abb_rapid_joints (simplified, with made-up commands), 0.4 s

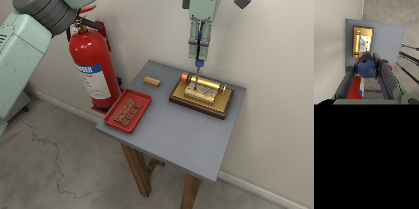R joints 15 110 75 73 75 109 14, 561 -459 224, 0 0 -100, -96 28 0, 32. Torso joints 616. Base. Camera 116 -397 547, 62 8 -78, 7 -100 -5
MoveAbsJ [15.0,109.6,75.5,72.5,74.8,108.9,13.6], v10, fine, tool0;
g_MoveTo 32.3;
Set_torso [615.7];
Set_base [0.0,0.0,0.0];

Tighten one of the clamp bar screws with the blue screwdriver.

MoveAbsJ [15.2,109.0,75.2,72.1,75.4,109.4,68.2], v10, fine, tool0;
g_MoveTo 23.4;
